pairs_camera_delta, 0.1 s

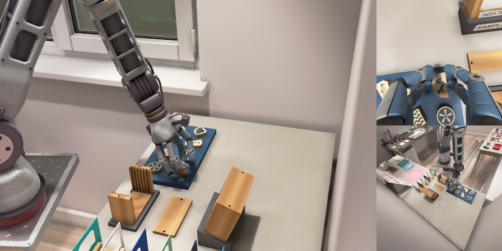R -14 103 1207, 44 84 33, -42 51 -75, 20, tips 18 -19 146, 18 17 145, -18 22 147, -18 -22 147. Base. Camera 785, -6 -85 -53

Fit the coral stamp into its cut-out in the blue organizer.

position x=-1 y=+3 z=+1 rotation rx=-0.4 ry=-0.7 rz=-0.1 grip=-1 thumb thumb_x=+0 thumb_y=+0 thumb_z=+0 index index_x=+0 index_y=+0 index_z=+0 middle middle_x=+0 middle_y=-5 middle_z=-1 ring ring_x=+0 ring_y=+5 ring_z=-1 | base forward=+0 left=+0 turn_left=+0.0
